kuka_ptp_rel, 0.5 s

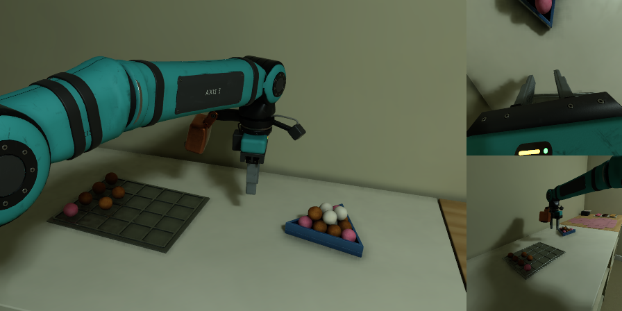R joints 0 26 72 0 82 -116, 915 -7 93, 0 0 -100, -90 -44 0, 39. Camera 166 -444 558, 76 50 -42, 56 -82 5

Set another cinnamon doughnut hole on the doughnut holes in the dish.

PTP_REL {A1 -7.83, A2 -3.41, A3 5.66, A4 -0.51, A5 -2.24, A6 14.56}
